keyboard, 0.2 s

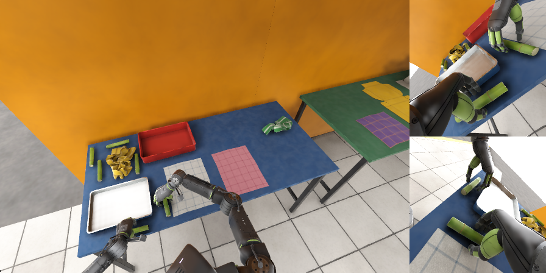R -244 1086 467, 0 100 -1, -94 -1 -34, 42, tips 15 18 124, 21 75 126, 4 75 126, -12 76 122, -27 78 109. L -390 1083 320, -2 99 10, 23 11 -97, 41, tips 15 -19 125, 21 -75 126, 4 -74 125, -12 -75 122, -27 -77 109. Base. Camera 1909, -1 74 67, 100 2 0

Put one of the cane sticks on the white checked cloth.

R> f2 x1 L> a1 f3
